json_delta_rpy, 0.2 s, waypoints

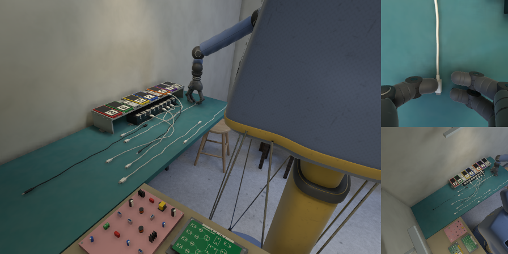R 648 -618 12, 0 0 -100, 97 -23 0, 19, tips 0 -21 159, 15 20 160, -15 20 160. Base. Camera -7 686 629, 40 -77 -49, -87 -49 5

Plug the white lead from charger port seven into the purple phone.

{"arm": {"position": {"x": 3.2, "y": -0.8, "z": -1.9}, "rotation": {"roll": 0.0, "pitch": -0.1, "yaw": 0.0}, "thumb": {"thumb_x": 0.0, "thumb_y": 0.0, "thumb_z": 0.1}, "index": {"index_x": 0.0, "index_y": 0.1, "index_z": -0.1}, "middle": {"middle_x": 0.0, "middle_y": 0.1, "middle_z": -0.1}}, "base": {"forward": 0.1, "left": -0.1, "turn_left": 0.0}}
